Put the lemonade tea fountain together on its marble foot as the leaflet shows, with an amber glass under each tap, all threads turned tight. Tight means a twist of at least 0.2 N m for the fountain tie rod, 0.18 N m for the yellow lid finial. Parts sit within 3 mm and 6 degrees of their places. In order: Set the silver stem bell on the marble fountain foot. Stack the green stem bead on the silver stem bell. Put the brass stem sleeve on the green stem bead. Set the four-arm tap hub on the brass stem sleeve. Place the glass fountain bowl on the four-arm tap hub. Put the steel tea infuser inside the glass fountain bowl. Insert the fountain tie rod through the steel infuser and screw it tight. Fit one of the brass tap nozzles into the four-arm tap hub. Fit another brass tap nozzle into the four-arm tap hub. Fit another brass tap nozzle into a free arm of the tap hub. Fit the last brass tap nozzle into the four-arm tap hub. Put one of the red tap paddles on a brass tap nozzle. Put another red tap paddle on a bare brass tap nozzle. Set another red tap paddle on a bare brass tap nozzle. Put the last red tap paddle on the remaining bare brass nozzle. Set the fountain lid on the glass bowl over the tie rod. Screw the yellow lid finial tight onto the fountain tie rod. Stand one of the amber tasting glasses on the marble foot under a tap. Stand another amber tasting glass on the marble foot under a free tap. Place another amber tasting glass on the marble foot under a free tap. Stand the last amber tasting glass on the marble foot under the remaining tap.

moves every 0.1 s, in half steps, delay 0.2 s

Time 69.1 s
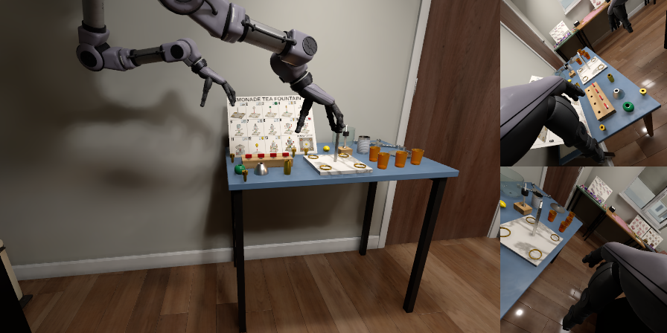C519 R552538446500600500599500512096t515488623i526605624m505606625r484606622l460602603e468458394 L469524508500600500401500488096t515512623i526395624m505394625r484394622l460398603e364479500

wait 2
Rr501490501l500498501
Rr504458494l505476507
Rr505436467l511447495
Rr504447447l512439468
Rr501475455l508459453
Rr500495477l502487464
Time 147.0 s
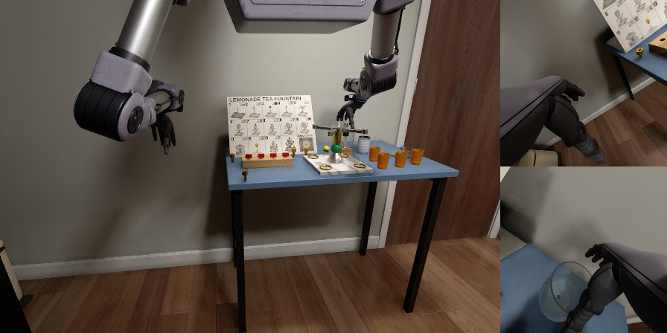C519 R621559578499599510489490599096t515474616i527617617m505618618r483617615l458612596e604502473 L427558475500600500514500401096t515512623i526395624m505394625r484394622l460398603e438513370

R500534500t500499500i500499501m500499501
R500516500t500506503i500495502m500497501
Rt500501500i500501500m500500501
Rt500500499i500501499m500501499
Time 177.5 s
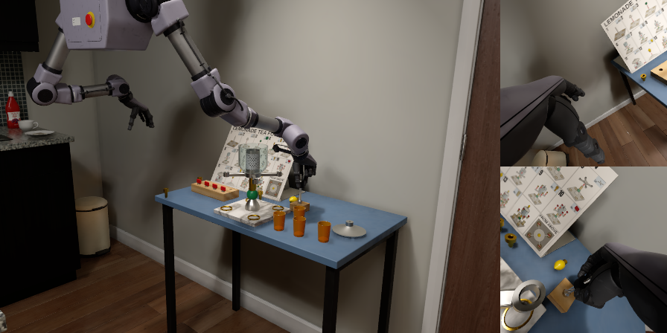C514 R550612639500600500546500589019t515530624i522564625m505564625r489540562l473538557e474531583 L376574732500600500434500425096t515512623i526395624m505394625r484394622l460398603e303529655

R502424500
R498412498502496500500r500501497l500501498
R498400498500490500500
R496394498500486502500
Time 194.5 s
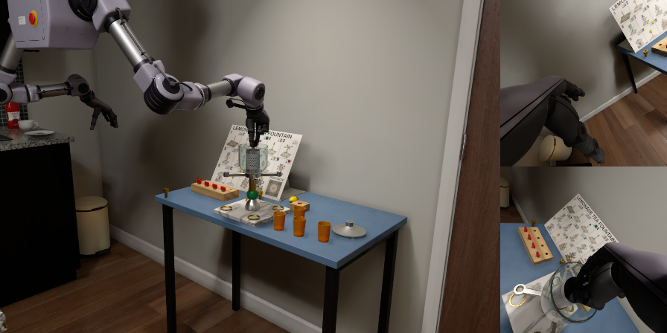C514 R504572630500600499531501595020t515527624i522561625m505561626r489540559l473538554e438524556 L334574730500600500434500425096t515512623i526395624m505394625r484394622l460398603e262529653

R500500500498612498500
R500500498498614498500t502517495r500501499l500501498
R500500498498614500500
R500500498498614500500
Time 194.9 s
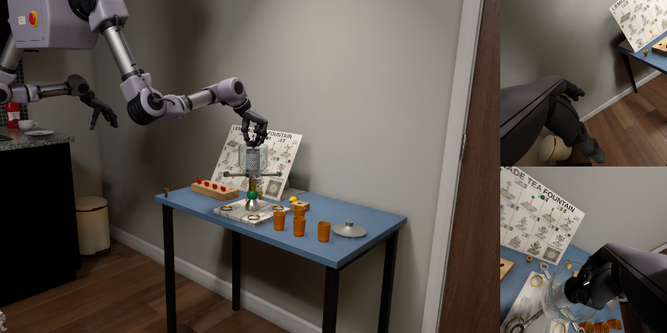C514 R505572630500600500590500544020t515527624i522561625m505562626r488541557l473539552e424534563 L334574730500600500434500425096t515512623i526395624m505394625r484394622l460398603e262529653

R498500500498612500500i499488496r500501499l500501499
R498500500498612500500
R498500500498612502500
R498500500498610502500
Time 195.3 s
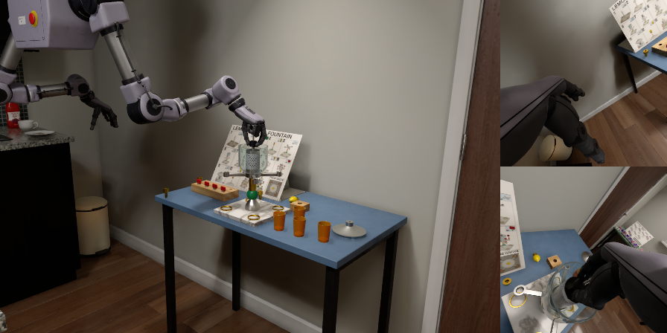C514 R505572630500600501594500465020t515527624i522561626m505562626r488542556l472540551e418537585 L334574730500600500434500425096t515512623i526395624m505394625r484394622l460398603e262529653

R498500500498610502500
R496500502498606502500
R496498502498570502500
R496498502498526504500
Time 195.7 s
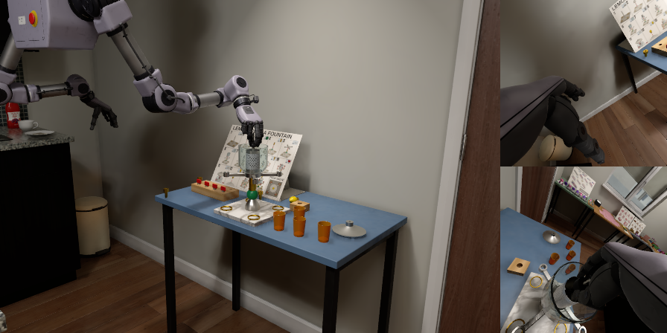C514 R505572629501600501541500409020t515527624i522561625m505561626r488543556l472540550e426531603 L334574729500600500434500425096t515512623i526395624m505394625r484394622l460398603e262529653

hold
hold
Rt501513497i499492498m500493497
R498500504500498502500t500504499i500497499m500497499
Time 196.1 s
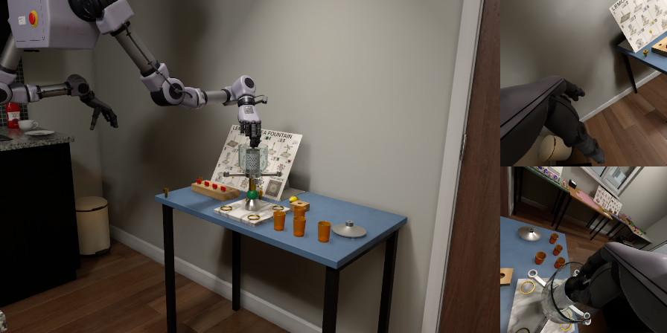C514 R505572629501600499522499402020t515527624i522561626m505561626r488543556l472540550e431526609 L334574729500600500434500425096t515512623i526395624m505394625r484394622l460398603e262529653

Rt500499500i500501500m500501500
R498500502
R498500502502498502500t500499500m500501500
R498500502500490502500t500499500i500500499
R500500502500456500500t500497500i500502499m500502499
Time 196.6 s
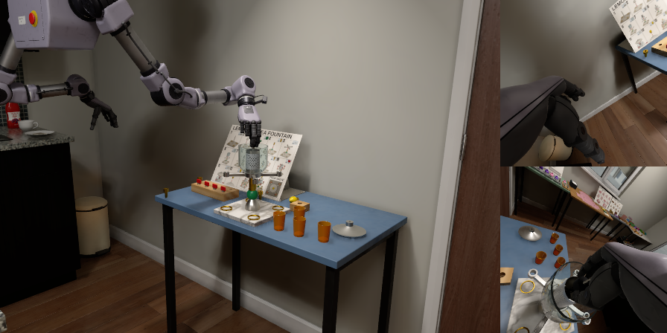C514 R505572630500600499523499403023t515525624i522563626m505564626r488543556l472540550e431526609 L334574729500600500434500425096t515512623i526395624m505394625r484394622l460398603e262529653

R500502502500418500500t500494500i501508499m500508499r500499503l500499502
R498502500500396500500t500495500i501509499m500509498r500499505l501498505
R500500500500392500500t500498500i501506500m500507499r500499506l501498506
R500498500502388500500t500501500m500502500r500499506l501498506
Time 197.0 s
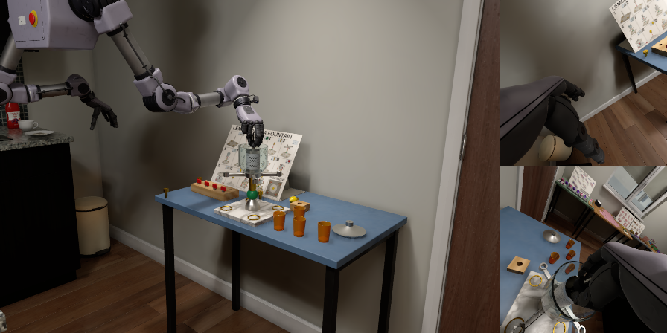C514 R505572630500600499558500419032t515522624i522568625m505568625r488542557l472540551e426530604 L334574729500600500434500425096t515512623i526395624m505394625r484394622l460398603e262529653

R500500498502388500500t500502500i500499501m500499501r500499505l500499504
R500500500502388500500r500499504l500500503
R500500500502388500500
R500500500502388500500l500500501
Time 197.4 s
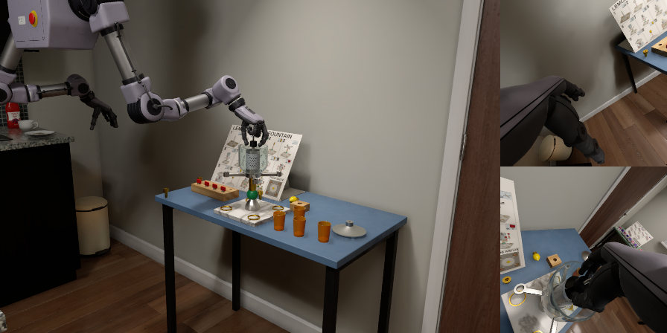C514 R505572630499600499599501485036t515522624i523572625m505572625r489541564l473537558e418537586 L334574730500600500434500425096t515512623i526395624m505394625r484394622l460398603e262529653

R500500500502390500500
R500498500502390502500
R500498500502390502500
R500498498502390502500
